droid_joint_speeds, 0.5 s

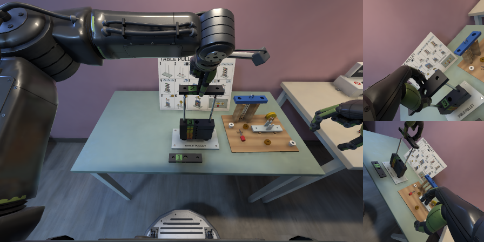R joints 106 108 -79 126 105 -77 -4, 310 -399 282, 0 1 -100, 91 41 1, 52, tips 15 13 124, 24 80 125, 7 81 125, -10 40 66, -21 39 60. L joints 113 6 -92 93 71 -86 77, 489 -73 312, 9 10 -99, -99 15 -7, 34, tips 15 -20 124, 24 -71 125, 6 -68 126, -10 -43 56, -22 -42 51. Torso joints 336. Base. Head 0 49. Camera 99 -3 583, 66 0 -75, 0 -100 0

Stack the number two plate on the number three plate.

[0.00, 0.00, 0.00, 0.00, 0.00, 0.00, 0.00, 0.46, 0.000, 0.000, 0.000, 0.000, 0.000, 0.000, 0.000, 0.000, 0.000, 0.000, 0.000, 0.000, 0.000, 0.000, 0.000, -0.03, -0.01, -0.08, 0.05, -0.04, 0.06, 0.08, 0.80, 0.000, 0.000, 0.000, 0.000, 0.000, 0.000, 0.000, 0.000, 0.000, 0.000, 0.000, 0.000, 0.000, 0.000, 0.000, -0.001, 0.000, 0.000, 0.000, 0.00, 0.00]
